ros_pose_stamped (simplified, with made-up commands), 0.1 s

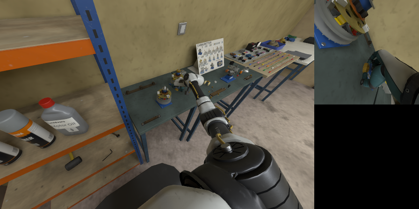R 580 -560 45, 31 -23 -92, 84 52 16, 16, tips 17 25 106, 18 68 108, 6 44 65, -10 41 57, -21 40 52. Base. Head -31 46. Camera 74 -48 611, 57 -36 -73, -52 -85 1
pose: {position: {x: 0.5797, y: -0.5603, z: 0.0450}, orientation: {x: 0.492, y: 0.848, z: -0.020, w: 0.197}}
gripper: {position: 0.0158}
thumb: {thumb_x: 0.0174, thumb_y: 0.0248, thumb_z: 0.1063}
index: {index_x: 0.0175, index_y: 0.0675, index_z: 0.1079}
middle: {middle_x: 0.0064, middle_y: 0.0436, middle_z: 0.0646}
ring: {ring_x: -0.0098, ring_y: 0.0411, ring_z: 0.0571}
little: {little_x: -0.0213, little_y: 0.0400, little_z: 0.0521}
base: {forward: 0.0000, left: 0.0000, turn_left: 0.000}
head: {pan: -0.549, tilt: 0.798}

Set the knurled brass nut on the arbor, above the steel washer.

pose: {position: {x: 0.5427, y: -0.5551, z: 0.0491}, orientation: {x: 0.544, y: 0.832, z: 0.059, w: 0.084}}
gripper: {position: 0.0013}
thumb: {thumb_x: 0.0175, thumb_y: 0.0281, thumb_z: 0.1051}
index: {index_x: 0.0187, index_y: 0.0604, index_z: 0.1050}
middle: {middle_x: 0.0064, middle_y: 0.0446, middle_z: 0.0630}
ring: {ring_x: -0.0099, ring_y: 0.0418, ring_z: 0.0565}
little: {little_x: -0.0211, little_y: 0.0405, little_z: 0.0517}
base: {forward: -0.0001, left: 0.0001, turn_left: 0.000}
